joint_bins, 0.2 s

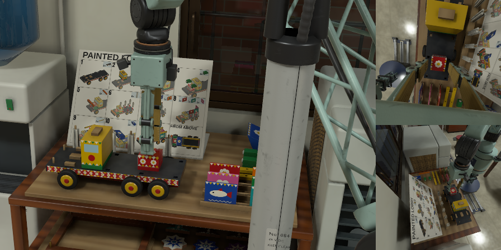R joints -38 39 95 0 46 129, 669 506 149, 0 0 -100, 100 0 0, 72. Torso joints 154. Camera -606 243 756, 91 12 -40, 15 -99 4

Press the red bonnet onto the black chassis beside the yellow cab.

128 131 129 128 124 128 105 128
